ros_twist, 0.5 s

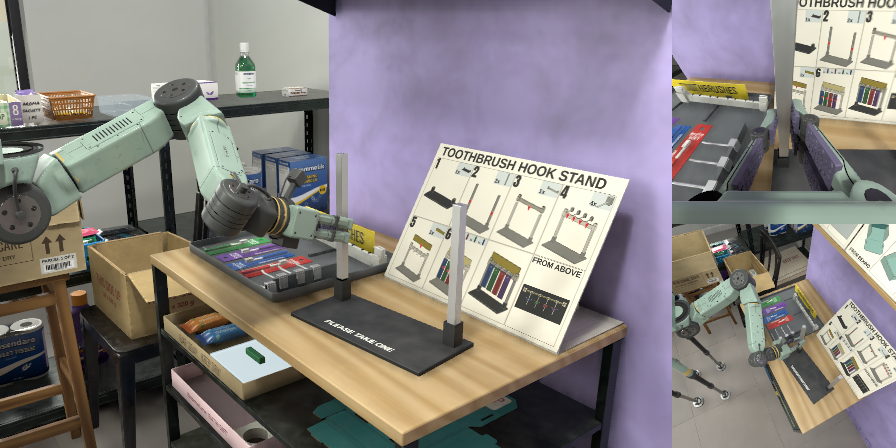R 749 -240 989, 90 26 -34, 28 -96 0, 15. Base. Camera 221 -1261 1350, 44 85 -29, 89 -46 0

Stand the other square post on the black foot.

twist: {linear: {x: 0.000, y: 0.000, z: -0.048}, angular: {x: 0.00, y: 0.00, z: 0.00}}
gripper: {position: 0.000}
cmd_vel: {linear: {x: 0.000, y: 0.000}, angular: {z: 0.000}}
